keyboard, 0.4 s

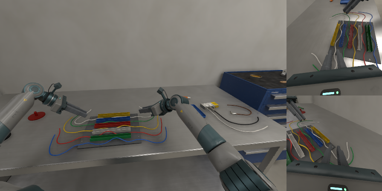R -2 424 656, -65 51 57, 66 0 75, 22. L -343 426 618, 64 69 32, 45 -1 -89, 18. Camera 1336, 0 44 90, 100 0 0

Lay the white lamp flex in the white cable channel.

R> a1 f2 w1 L> a1 f2 w1
